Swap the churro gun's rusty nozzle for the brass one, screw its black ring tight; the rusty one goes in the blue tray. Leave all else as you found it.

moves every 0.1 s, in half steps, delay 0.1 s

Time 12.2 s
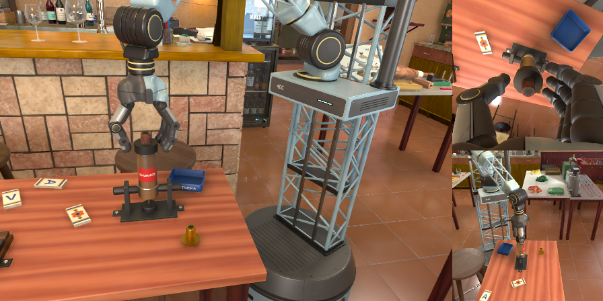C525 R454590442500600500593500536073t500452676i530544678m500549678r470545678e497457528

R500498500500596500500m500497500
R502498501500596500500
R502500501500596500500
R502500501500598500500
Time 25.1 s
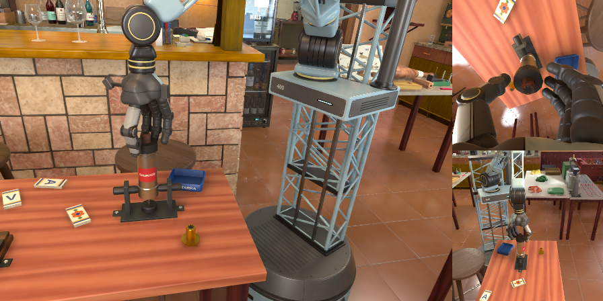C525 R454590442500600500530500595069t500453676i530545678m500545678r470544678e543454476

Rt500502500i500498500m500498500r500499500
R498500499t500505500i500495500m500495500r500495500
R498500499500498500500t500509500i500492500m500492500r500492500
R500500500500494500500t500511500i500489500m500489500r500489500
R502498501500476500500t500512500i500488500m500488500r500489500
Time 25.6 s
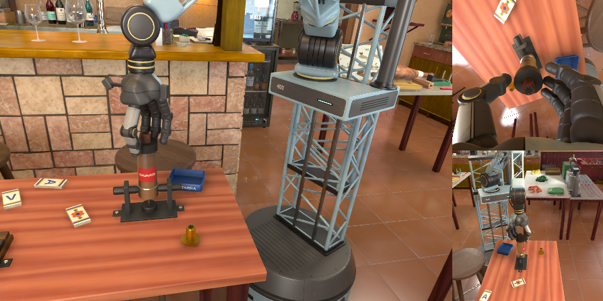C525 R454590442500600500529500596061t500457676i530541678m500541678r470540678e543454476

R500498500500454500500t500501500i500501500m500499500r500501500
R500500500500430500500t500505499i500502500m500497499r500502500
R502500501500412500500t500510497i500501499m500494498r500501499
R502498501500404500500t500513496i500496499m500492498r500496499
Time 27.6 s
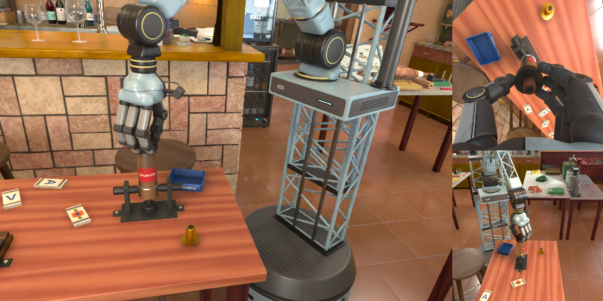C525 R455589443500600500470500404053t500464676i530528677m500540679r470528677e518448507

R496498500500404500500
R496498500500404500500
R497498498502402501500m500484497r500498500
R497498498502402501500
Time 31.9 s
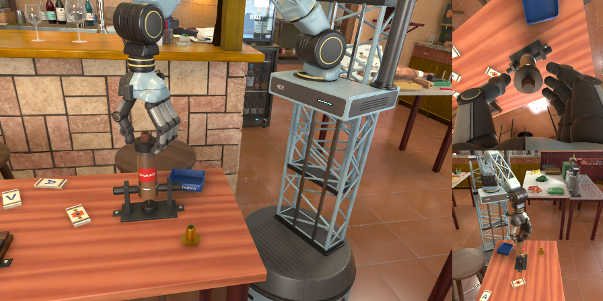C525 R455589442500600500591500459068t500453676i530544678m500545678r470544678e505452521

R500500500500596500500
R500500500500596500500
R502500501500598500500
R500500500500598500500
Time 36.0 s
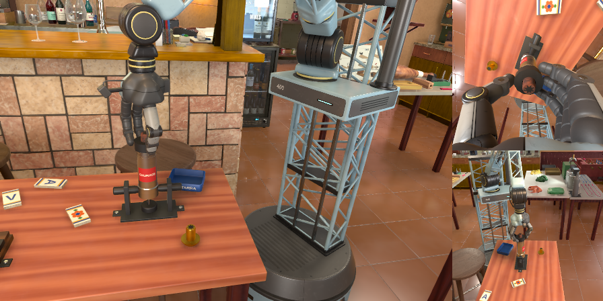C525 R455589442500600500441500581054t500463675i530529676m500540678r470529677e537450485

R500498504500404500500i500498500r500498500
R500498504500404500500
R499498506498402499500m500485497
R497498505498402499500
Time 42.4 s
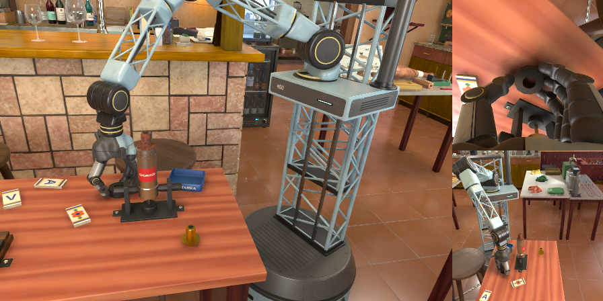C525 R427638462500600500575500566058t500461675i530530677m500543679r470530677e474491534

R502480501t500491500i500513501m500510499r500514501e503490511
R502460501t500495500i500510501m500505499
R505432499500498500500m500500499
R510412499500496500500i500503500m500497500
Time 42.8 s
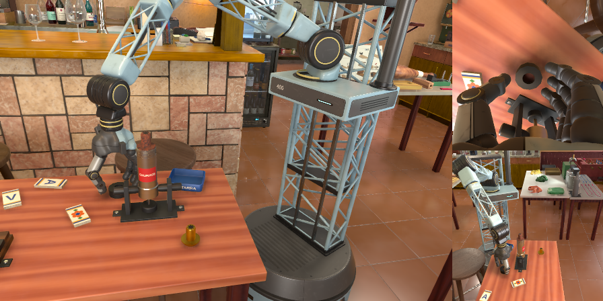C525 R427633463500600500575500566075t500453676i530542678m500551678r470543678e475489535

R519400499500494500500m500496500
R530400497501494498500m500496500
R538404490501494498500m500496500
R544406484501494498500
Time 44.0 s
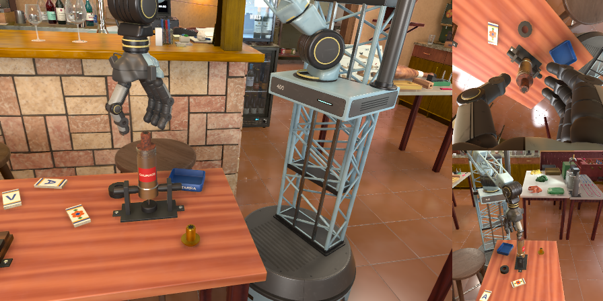C525 R451578447500600500566500575069t500453676i530545678m500545678r470544678e497455538

R518486473
R510500483
R505506491
hold
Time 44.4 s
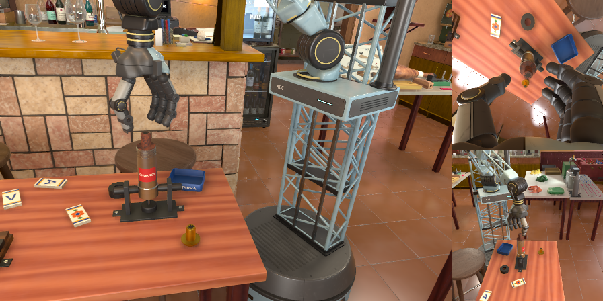C525 R454575442500600500565500576069t500453676i530545678m500545678r470544678e499453535

hold
hold
R500520500t500503500i500497500m500497500r500497500
R500540500t500507500i500493500m500493500r500493500
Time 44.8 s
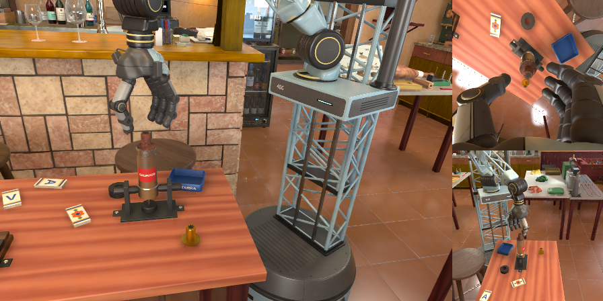C525 R454576442500600500565500576069t500453676i530545678m500545678r470544678e499454535

R500546500t500510500i500490500m500490500r500490500
R500534500t500512500i500488500m500488500r500488500
R500518500t500512500i500488500m500488500r500488500
Rt500512500i500488500m500488500r500488500
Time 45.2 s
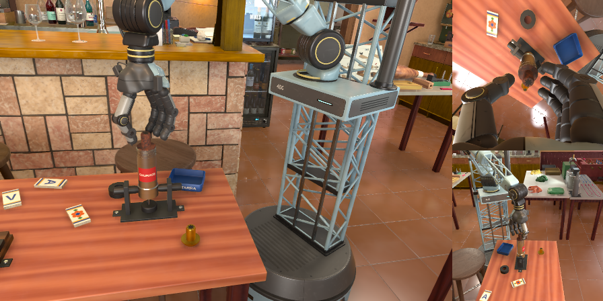C525 R454584442500600500565500576048t500463676i530534678m500535678r470533678e496457533

Rt500512500i500488500m500489500r500488500
Rt500512500i500488500m500488500r500488500
Rt500502500i500499500m500499500r500499500
Rt500504499i500498500m500498500r500498500
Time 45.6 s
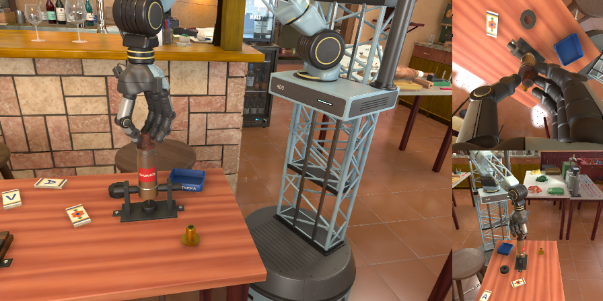C525 R454584442500600500565500576022t500476676i530520678m500522678r470519678e496457533

Rt500506498i500498499m500497499r500498499
Rt500511496i500494498m500493498r500494498
Rt500509497
Rm500493498
hold
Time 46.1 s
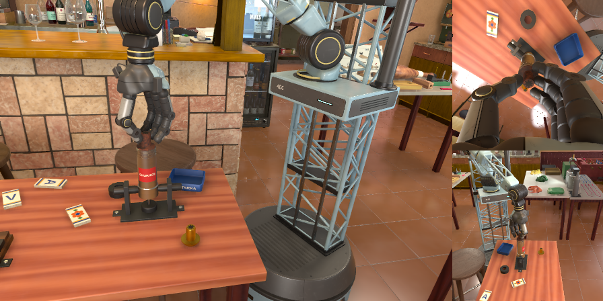C525 R454584442500600500565500576020t500480675i530517677m500522678r470516677e496457533

Ri500499500m500492498r500499500
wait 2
R500490500
R501480503
R510472515
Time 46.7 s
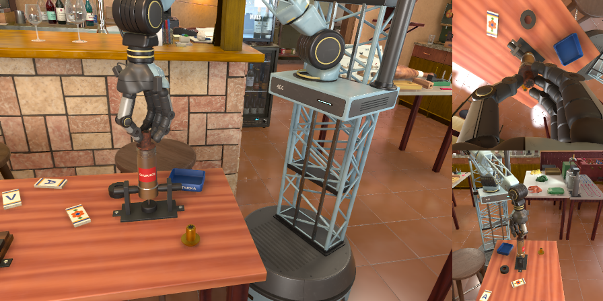C525 R454583442500600500565500576020t500480675i530515676m500523678r470515676e496457533

R520474530
R533490551500502500500
R546514568
R550538578501504498500
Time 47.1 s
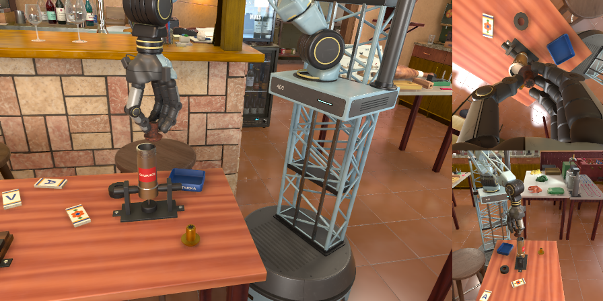C525 R459580450500600500566500576019t500480675i530515676m500523679r470514676e501451538

R548554577m500490497
R543566574500504500500
R539574569
R535580562501502498500
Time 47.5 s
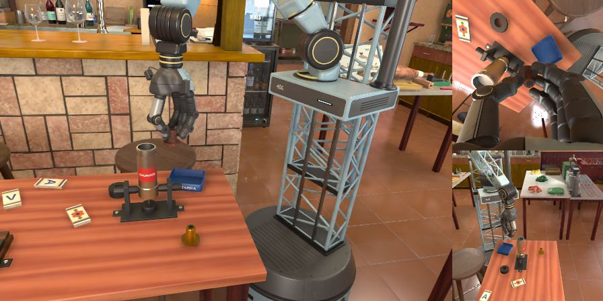C525 R469592466500600500568501574019t500480675i530515676m500523679r470514676e505447545

R530584557501504498500
R523588548
R520588542500502500500
R515576530500502500500
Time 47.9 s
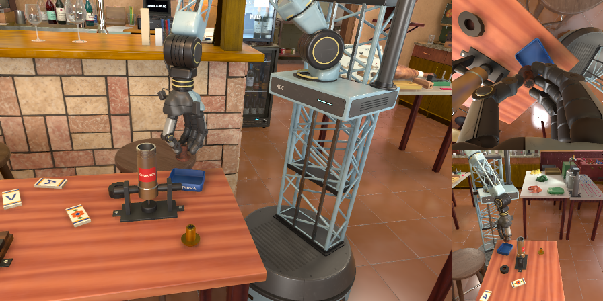C525 R475610477500600500569500572019t500480675i530515676m500523679r470514676e502450545

R508558521
R504538509502502501500
R501526505
R502514501
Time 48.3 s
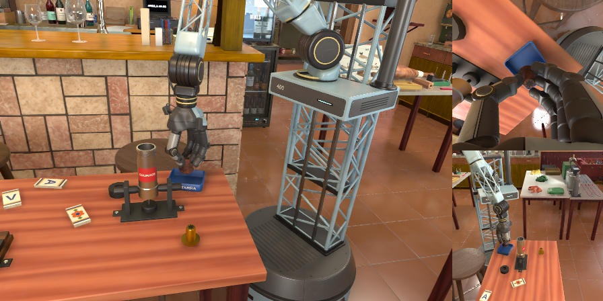C525 R477621480500600500570500571019t500480675i530515676m500523679r470514676e497455541

R502506501
R500500500
hold
hold
hold
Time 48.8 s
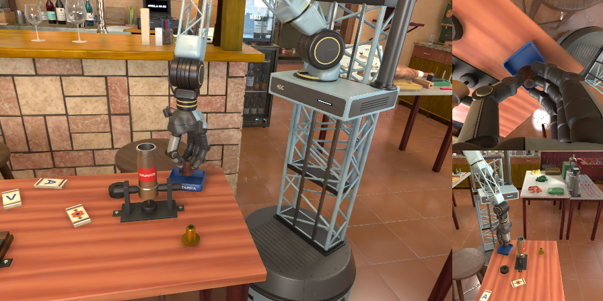C525 R477623480500600500570500571019t500480675i530515676m500523679r470514676e496456539

R500516500
R500532500
R500542500t500505499
R500538500
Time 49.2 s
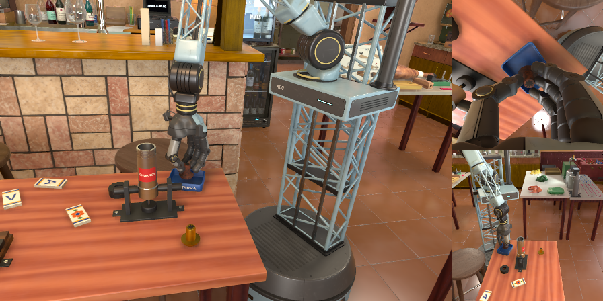C525 R477627480500600500570499571019t500480675i530515676m500523679r470514676e495458537

R500528500
R500518500
R500508500
hold
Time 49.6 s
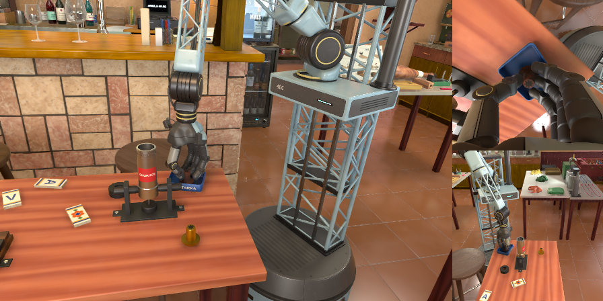C525 R477632480500600500570499571019t500480675i530515676m500522678r470514676e492462534

hold
R500500500
hold
hold
hold
R500500500
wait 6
R500500500
hold
Rt500504499m500494498
R500502500t500501500m500499500
R500504500t500499500i500501500m500501500r500501500
hold
Rt500499500i500502500m500501500r500502500
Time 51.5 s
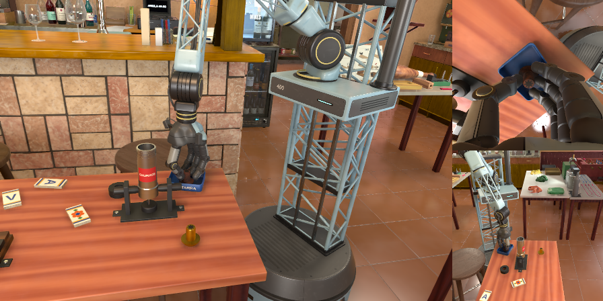C525 R477632480500600500570500571022t500479676i530515676m500524678r470515676e492462534

Rt500499500i500502500m500501500r500502500
Rt500495500i500505500m500505500r500505500
Rt500490500i500510501m500507500r500511501
R500490500t500488500i500514502m500510500r500514502
R502472501t500487500i500515502m500511500r500515502
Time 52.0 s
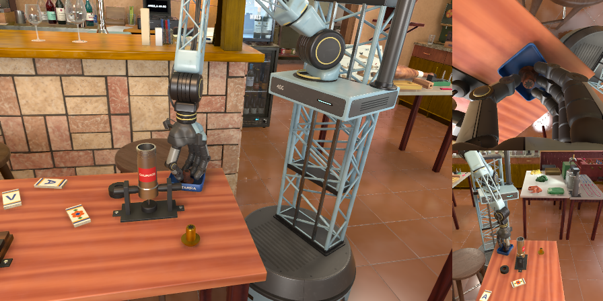C525 R477633480500600500570500571033t500473676i530522677m500529679r470522677e492462534

R504450498t500488500i500514501m500511500r500515501
R510430487t500488500i500513500m500512499r500514500
R518422469500498500500t500490500i500511500r500511500
R527428446
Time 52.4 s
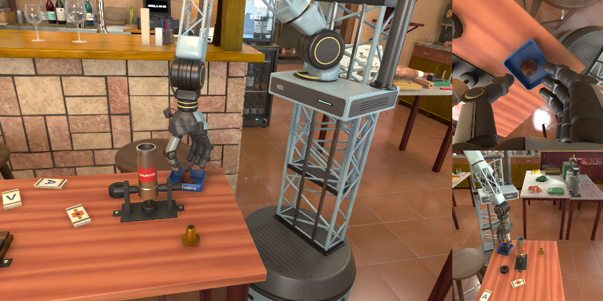C525 R478621479500600500570500571060t500459676i530539678m500542678r470540678e496456538

R530442425500498500500m500501500
R527456409
R524472403500498500500r500501500
R520486398t500499500
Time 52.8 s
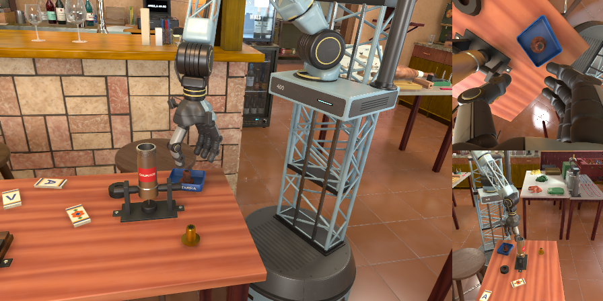C525 R483610463499600500569500572067t500454676i530544678m500545678r470544678e502451534

R514500397499498497500
R510510395498496499500
R507518397
R507524397
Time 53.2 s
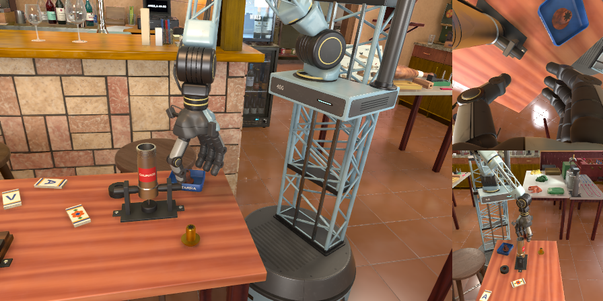C525 R486610441500600500567500574068t500454676i530544678m500545678r470544678e500456522

R502532402500498500500
R498540408
R497542422499498502500
R499536442
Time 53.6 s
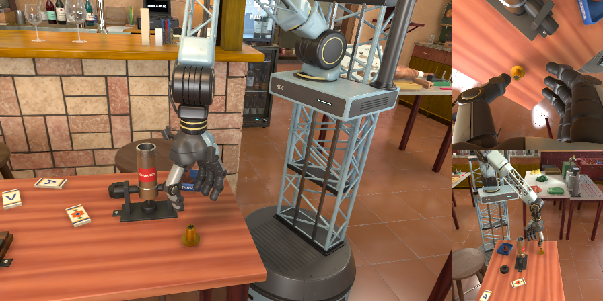C525 R486617421501600501567499575068t500454676i530544678m500545678r470544678e497468507

R500530461
R499524478
R497516489
hold
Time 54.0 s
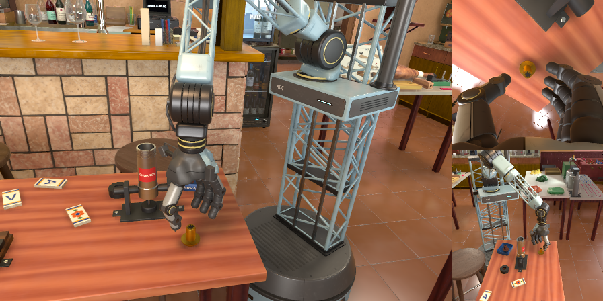C525 R486623413500600501566499575068t500454676i530544678m500545678r470544678e496476498

R500502500
hold
hold
R500500500500498500500
hold
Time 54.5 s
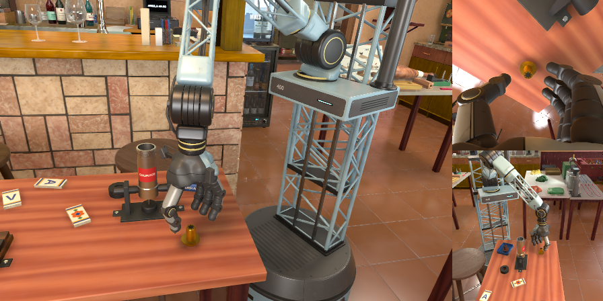C525 R486624413500600500566500575068t500454676i530544678m500545678r470544678e496477498

hold
R502512501t500503500i500497500m500497500r500497500
R502526501t500507500i500493500m500493500r500493500
R500538500t500510500i500490500m500490500r500490500
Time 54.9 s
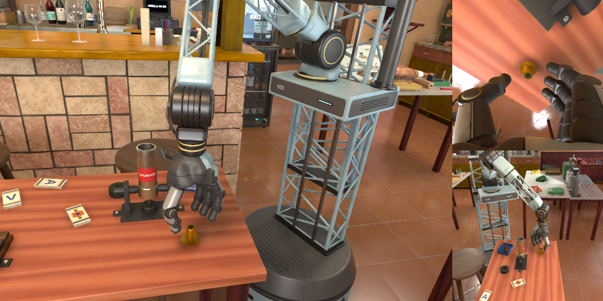C525 R486626413500600500566500575066t500455676i530543678m500543678r470543678e496477497

R500540500t500512500i500488500m500489500r500488500
R500534500t500512500i500488500m500488500r500488500
R500522500t500512500i500488500m500488500r500488500
R500510500t500512500i500488500m500488500r500488500
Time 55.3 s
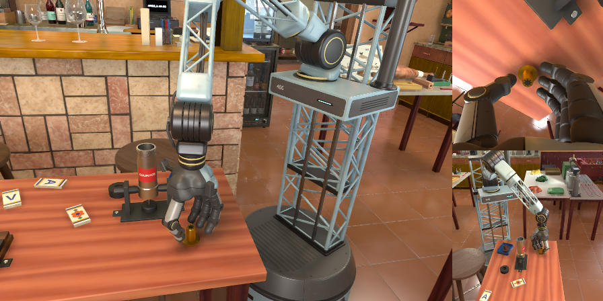C525 R486633413500600500566500575040t500467676i530530678m500531678r470530678e494482495

Rt500512500i500488500m500488500r500488500
R500500500t500502500i500499500m500499500r500499500
Rt500504498i500498499m500498499r500498499
Rt500506497i500498498m500497498r500498498
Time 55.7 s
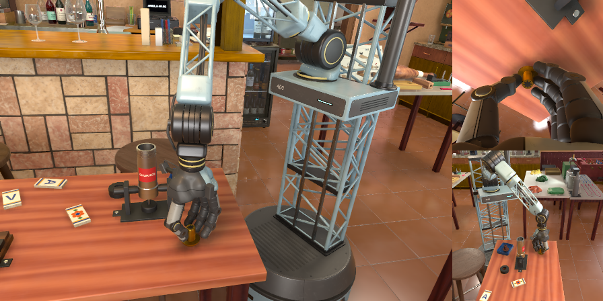C525 R486634413500600500566500575023t500476676i530520678m500522678r470520678e494483494

Rt500511496i500494498m500493498r500494498
hold
Rt500508498
Rt500506498
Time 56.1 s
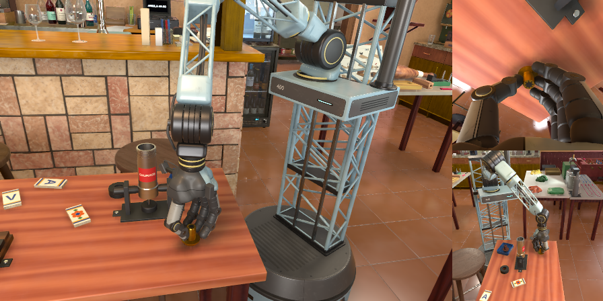C525 R486634413500600500566500575019t500480674i530516676m500522678r470516676e494483494

Rm500492498
Ri500499500
R500496500
R499480502
R500456504
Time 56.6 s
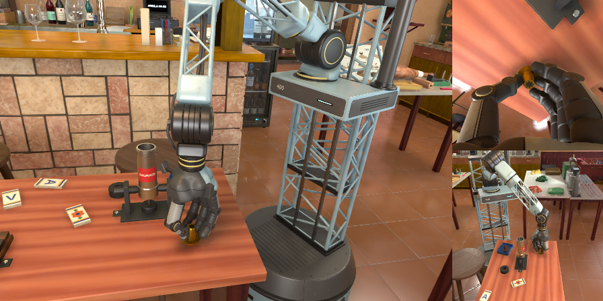C525 R486634413500600500566500575020t500480675i530515676m500523678r470515676e494482494

R496426511m500491497r500499500
R492406521
R487398530501500498500
R482398536
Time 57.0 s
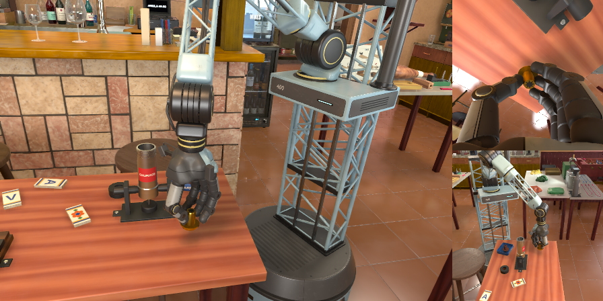C525 R486620415499600500566500575020t500480675i530514676m500523678r470515676e496473500

R475400539
R469402542
R460406544501498498500
R455412546502498497500
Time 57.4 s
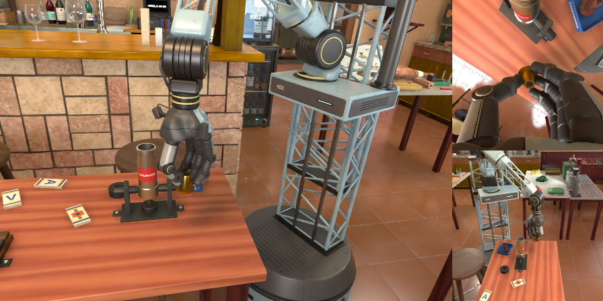C525 R481599423500600500566500575019t500480675i530514676m500523678r470514676e500461514

R444418548
R435426548
R427442550
R423462548503500499500
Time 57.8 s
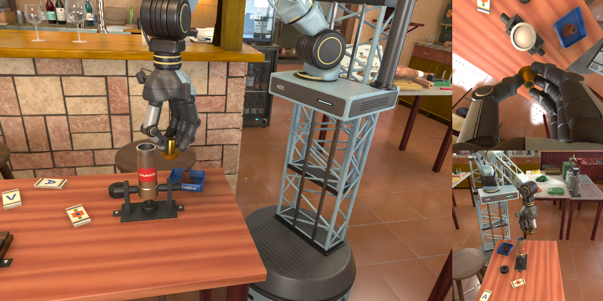C525 R470582433501600501565499576019t500480675i530514676m500523678r470514676e501454526

R431486539
R448506525
R470518515
R489520507
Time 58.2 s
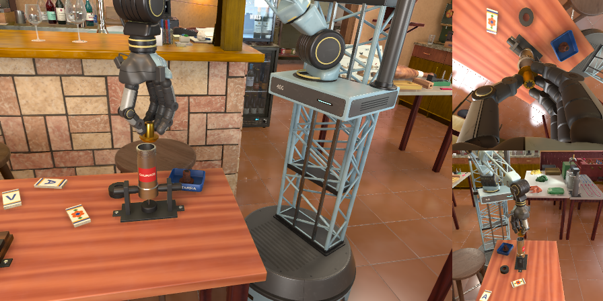C525 R456578441502600502565498576019t500480675i530514676m500523678r470514676e498455532

R499514502
Rt500505499m500490497
hold
hold
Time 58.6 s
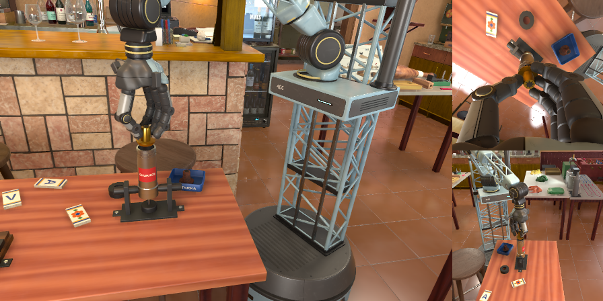C525 R454581442501600502565498576019t500480675i530514676m500523678r470514676e497457532

R500502500
R500506500501500498500
R500510500502500497500
R500510500
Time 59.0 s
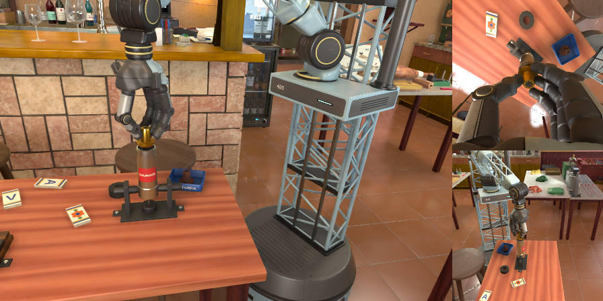C525 R454582442502600502565497576019t500480675i530514676m500522678r470514676e497457532

R500510500
R502510501
R500510500
R500506500
